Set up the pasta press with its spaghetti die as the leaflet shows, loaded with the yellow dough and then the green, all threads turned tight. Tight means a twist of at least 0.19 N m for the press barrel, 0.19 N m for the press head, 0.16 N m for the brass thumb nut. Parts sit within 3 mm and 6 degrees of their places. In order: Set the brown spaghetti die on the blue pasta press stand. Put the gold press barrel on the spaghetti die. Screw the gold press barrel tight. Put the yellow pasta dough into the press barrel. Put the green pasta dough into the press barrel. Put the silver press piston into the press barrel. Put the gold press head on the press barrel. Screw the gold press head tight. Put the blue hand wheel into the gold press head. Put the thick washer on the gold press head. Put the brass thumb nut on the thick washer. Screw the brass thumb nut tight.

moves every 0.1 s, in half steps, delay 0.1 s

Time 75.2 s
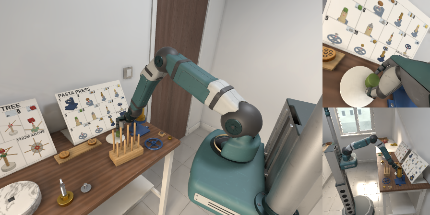C527 R446658470482598490449500586028t515517624i515577625m506543574e507533419

Ri500496500
Rt500504500i500496500
Rt500504500i500496500
Rt500499500i500499500
Rt500503500i500497500
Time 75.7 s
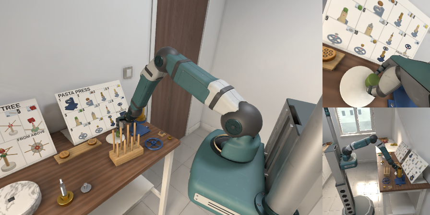C527 R446658470482598490449500586022t515521625i515572625m506543574e507533419

Rt501507499i501493499m500500497
hold
Rt500509498i501492498m500500497
Rm500500497
Rm500500497
Rm500500497
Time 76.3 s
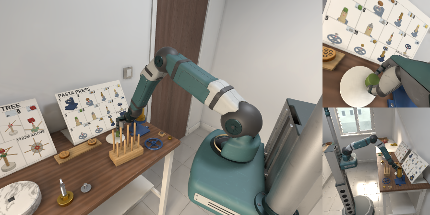C527 R446658470482598490449500586018t515523624i516570625m506543570e507533419

Rt501507499m500500497
R500496500
R502478500m500500497
R504456501
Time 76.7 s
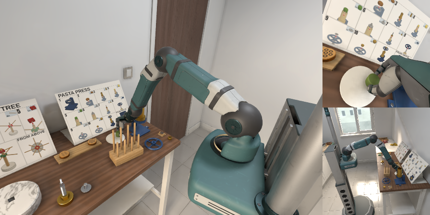C527 R446658470482598490449500586017t515524624i516569625m506543566e508533419

R512434510500504500500
R521420520500506500500m500501498
R529410529500508500500
R535406531500510500500
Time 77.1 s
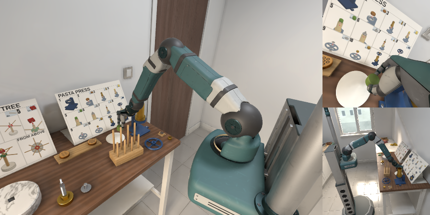C527 R449645472482598490451500587017t515525624i516569625m506544564e512523417

R535404531500510500500
R535402531500508500500
R537402531500508498500
R541404530500508498500
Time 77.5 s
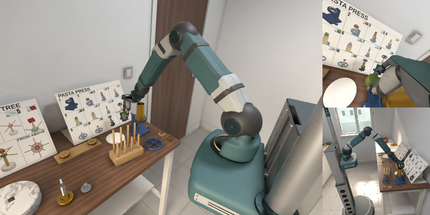C527 R456625478480598492457499590017t515525624i516569625m506544563e521510413

R553414529500510498500
R568428530500512498500
R574452529500514500500
R571476523500514500500
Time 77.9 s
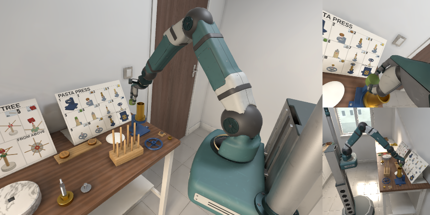C527 R467607484480598493464500593017t515525624i516569625m506544563e531499409

R544502515
R520520508
R505518503
R502508502
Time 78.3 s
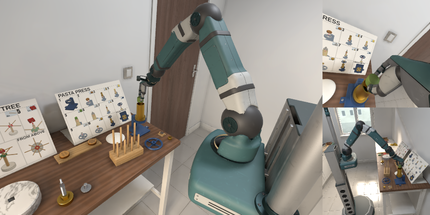C527 R476606487480598494470499595017t515525624i516569625m506544563e535497409

hold
hold
hold
hold
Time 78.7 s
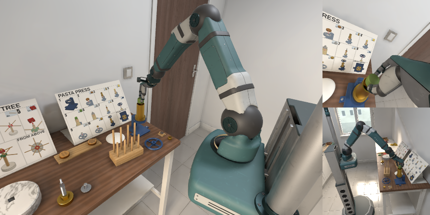C527 R477607487480598494470500595017t515525624i516569625m506544563e535498409

hold
R500506500
R498512500
R498514500
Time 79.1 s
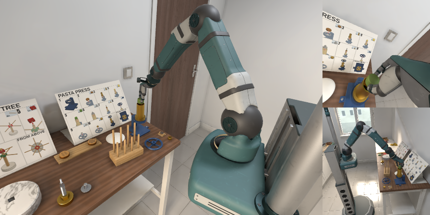C527 R477608488480598494470500595017t515525624i516569625m506544563e535498409

R500512500
R502514500
R502516500
R500512500
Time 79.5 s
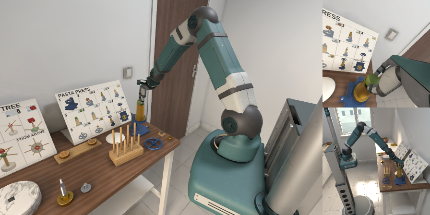C527 R477611488480598494470500595017t515525624i516569625m506544563e534499411

hold
hold
Rt501503500i500497500
Rt500499500i500499500
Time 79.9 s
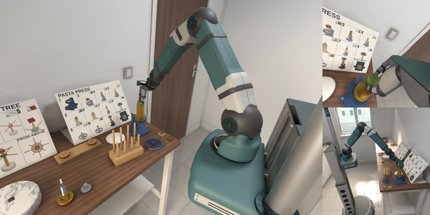C527 R477612488480598494470500595016t515525624i516569625m506544563e533500411

Rt500498500i500502500
Rt500495500i500504500
Rt500491500i500507500m500499503
Rt500490500i500507500m500499506
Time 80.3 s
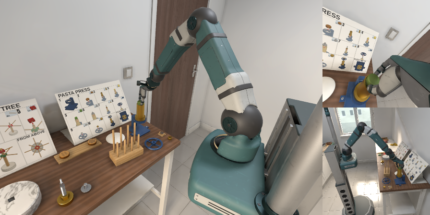C527 R477612488480598494470500595020t515523624i515572625m506544563e533500411

Rt500494500i500504500m500500507
Rt500498500m500500506
Rm500500505
Rm500500504
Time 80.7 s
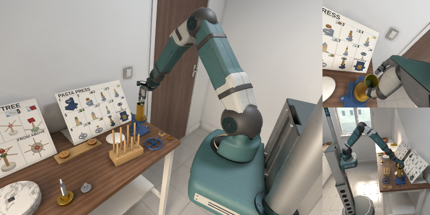C527 R477612488480598494470500595030t515515624i515578625m506544571e533500411

hold
hold
R496478493t500505500i500496500
R489458480498500502500
R474462448500500508500i500496500
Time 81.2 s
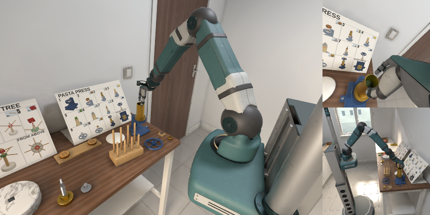C527 R476611487480598494470500595029t515516624i515577625m506544574e534499410

R460480419499498513500t500504500i500496500
R452494402497496515500
R449502397497496515500t500503500i500496500
R448506395498494517500t500500501i499500500
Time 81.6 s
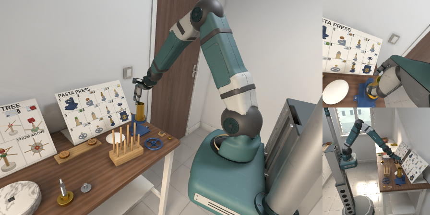C527 R469605473473596493469498595021t515521624i515572625m506544574e534493402

R448506393496494517500t500504500i500496500m500500499
R450510392495492515500t500501500i500499500m500500501
R452512392495492515500t500505499i500495499m500500499
R454520391493490516500t500501500i500501500m500500501
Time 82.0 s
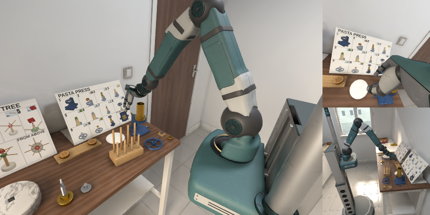C527 R459606451462592490465496594017t515524624i515569625m506544573e531491394

R458526391493490516500
R462534392493490516500i500502501
R464540393493490516500t500499500
R469548396493488516500
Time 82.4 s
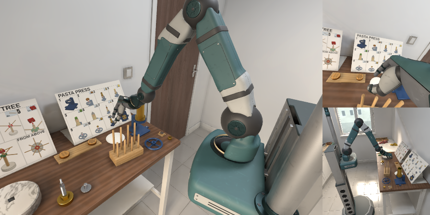C527 R450611429453587483459495591017t515525624i515570625m506543574e525492389

R472556398491488514500
R477564403489490515500
R481570406489492515500
R485578411489492515500
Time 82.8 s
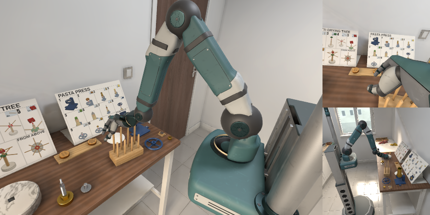C527 R444622408446580475453496588017t515524624i515570626m506543574e513499387

R488580415488492513500
R489578423487494513500
R493570430488494511500
R494558444490496508500
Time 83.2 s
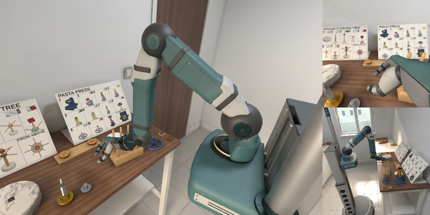C527 R441638390440572465449498586017t515524624i515570626m506543574e497516383

R495540460493496506500
R499520478497498505500
R500506492
hold
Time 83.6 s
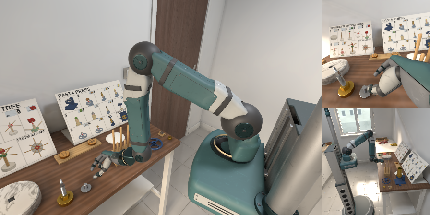C527 R440647382438567460446500584017t515524624i515570626m506543574e489526380

hold
hold
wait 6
R487516488500498500500
R474532477500494498500
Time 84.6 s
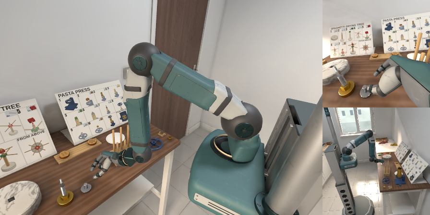C527 R440647381437567460446500584017t515524624i515570626m506543574e489527380

R470540476500494498500
R473538481500494500500
R481534486
R485528489500496500500
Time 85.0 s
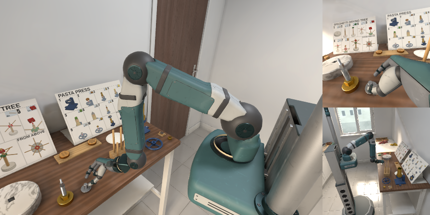C527 R435655377440567457443501582017t515524624i515570626m506543574e486534377

R492516493500498500500
R498506498
hold
hold
